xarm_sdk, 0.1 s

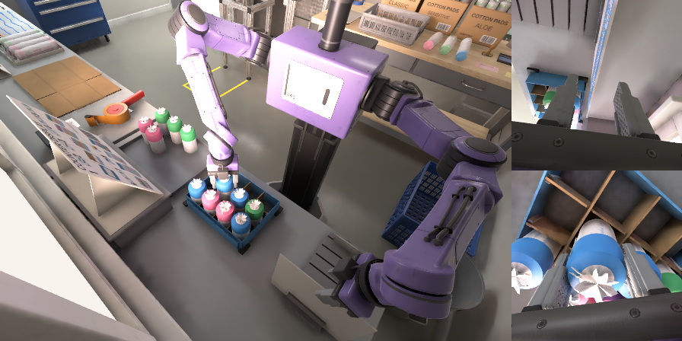R 466 -89 124, -1 0 -100, -66 75 0, 60. L 610 329 271, -2 -33 -95, 100 -6 0, 45. Base. Camera 829 268 808, -53 -35 -77, -59 81 5
right.set_servo_cartesian([466.3, -89.3, 123.9, 179.8, -0.3, -138.6])
right.set_gripper_position(546)
left.set_servo_cartesian([610.1, 328.6, 270.7, -179.9, 19.0, 86.6])
left.set_gripper_position(405)
base.move(0.0, 0.0, 0.0)

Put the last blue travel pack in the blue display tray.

right.set_servo_cartesian([465.5, -89.8, 96.9, 179.9, 0.0, -138.6])
right.set_gripper_position(501)
left.set_servo_cartesian([609.7, 328.4, 271.1, -179.9, 19.0, 86.6])
